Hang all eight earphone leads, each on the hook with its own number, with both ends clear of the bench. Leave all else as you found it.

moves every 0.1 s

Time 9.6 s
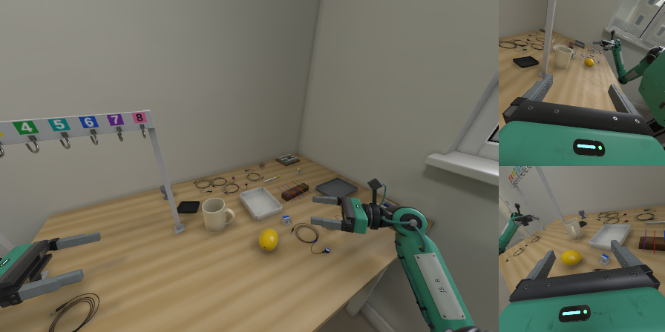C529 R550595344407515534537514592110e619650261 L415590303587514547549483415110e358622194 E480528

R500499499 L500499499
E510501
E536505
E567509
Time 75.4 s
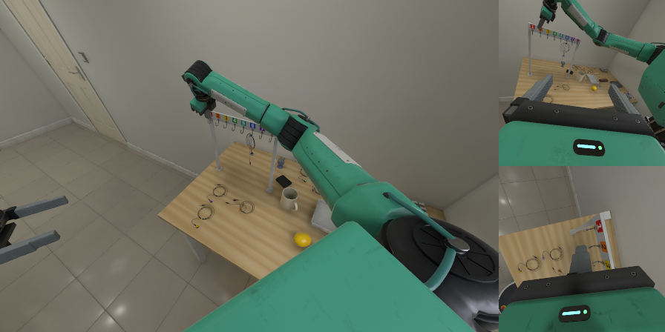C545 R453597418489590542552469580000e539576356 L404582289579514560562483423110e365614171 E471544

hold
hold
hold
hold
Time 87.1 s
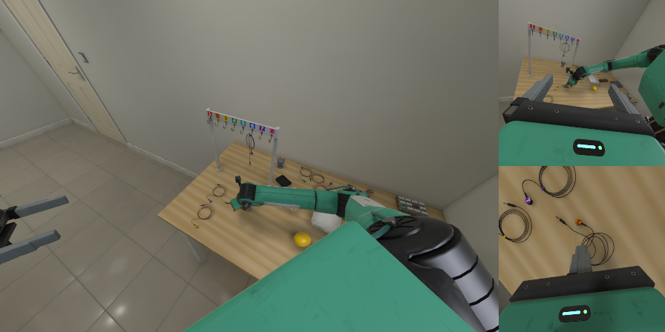C545 R488690363478592533583500556000e590628326 L403582289579514560562483423110e365614171 E471544

R501455499501498498500
R500452500502497498500
R500450499502496497500
R501447500502496497500
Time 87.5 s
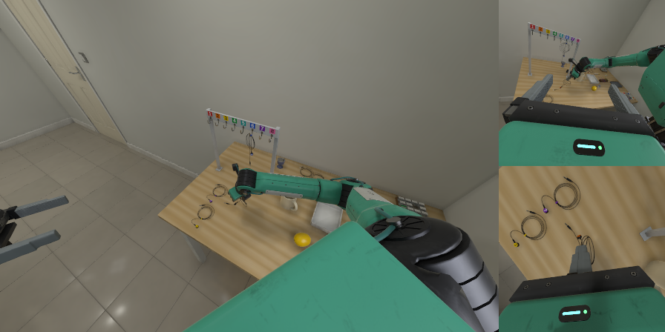C545 R488669363480592534580496560000e591621331 L403583289579514560562483423110e365614171 E471544

R501448500502496497500
R499449502502496497500
R496451504502496497500e488480518
R492454509502495497500
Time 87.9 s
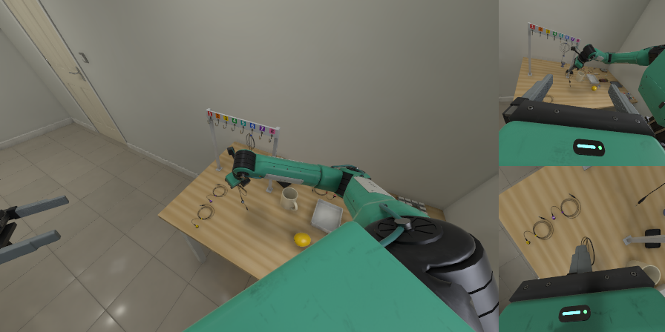C545 R487645365481591536575490565000e588613338 L403583289579514560562483423110e365615171 E471544

R489456513502495496500
R485460517502496496500
R480462521502496497500
R476465525502496497500
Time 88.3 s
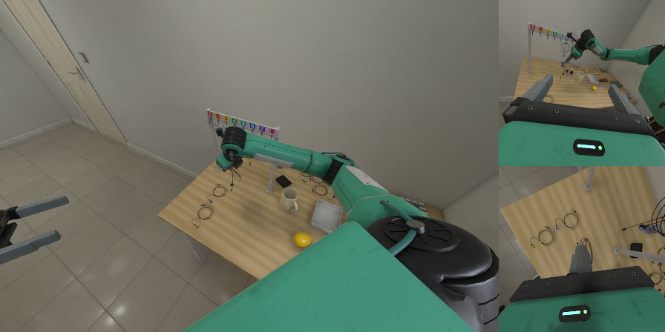C545 R479628373483591537570484570000e578606346 L403583289579514560562483423110e365615171 E471544

R474467529502496497500
R473469531502496497500
R472469532503495497500
R471469532503495497500
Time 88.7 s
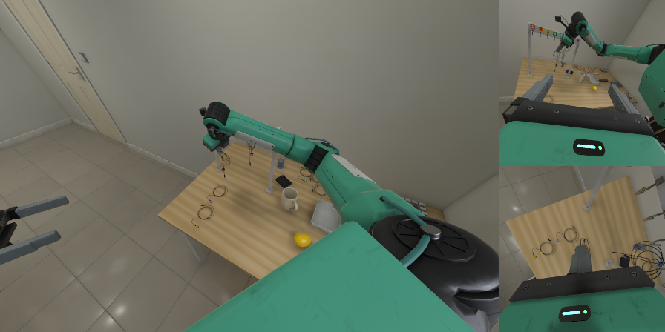C545 R466615387485591539564479574000e562597352 L403583289579514560562483423110e365615171 E471544

R472469531503496497500
R472469531503496497500
R474471531503496497500
R479473531502496497500
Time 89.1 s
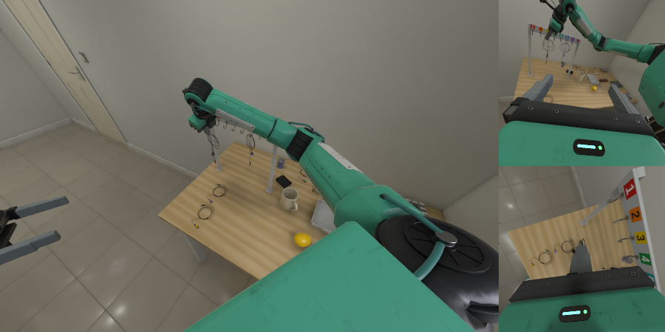C545 R455604399487591540558474577000e546586355 L404583289579514560562483423110e365615171 E471544

R486478530502496497500
R494484529502497498500
R502489526502497499500
R508495522502498499500
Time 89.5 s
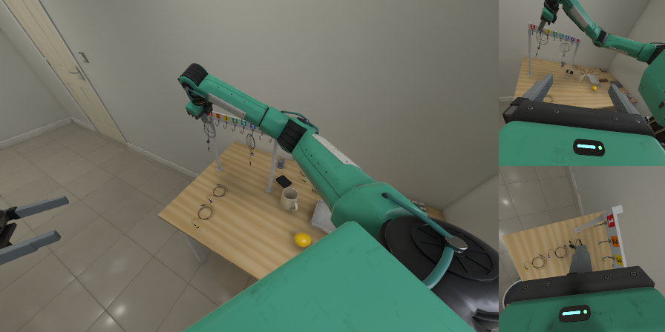C545 R451597412488590542553470580000e539577356 L404583289579514560562483423110e365614171 E471544

R510498519502498499500
R509499513501499499500
R506499507
hold
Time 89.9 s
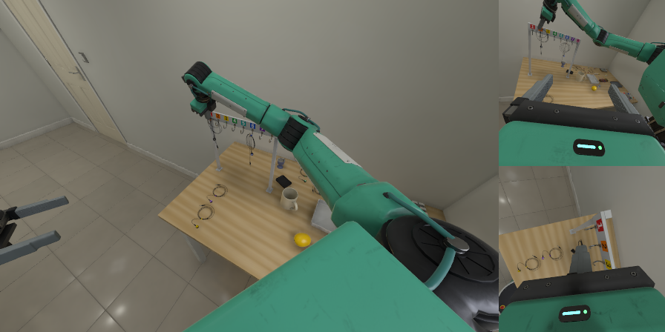C545 R453597417489590542551469580000e539576356 L404583289579514560562483423110e365614171 E471544

R502499500
hold
hold
hold
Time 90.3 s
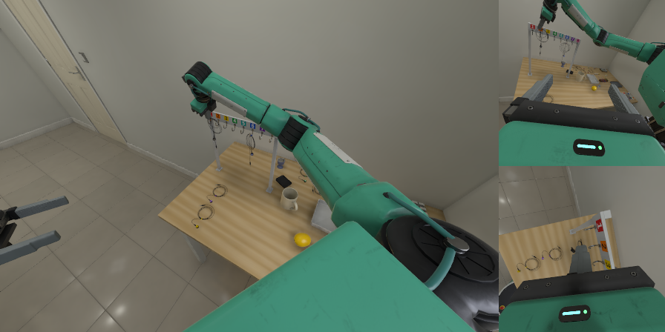C545 R453597418489590542551469580000e539576356 L404583289579514560562483423110e365615171 E471544

R502499499
R503499499
hold
hold
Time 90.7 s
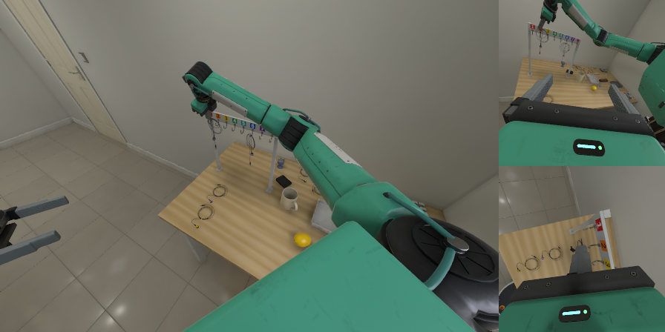C545 R454597417489590543551469580000e540576356 L404583289579514560562483423110e365614171 E471544

hold
hold
hold
hold
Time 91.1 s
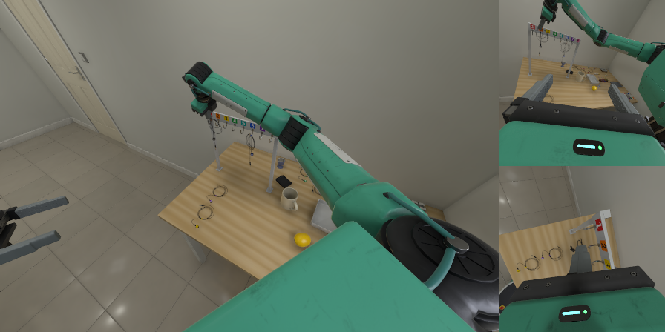C545 R454597417489590543551469580000e540576356 L404583289579514560562483423110e365614171 E471544

hold
hold
hold
hold
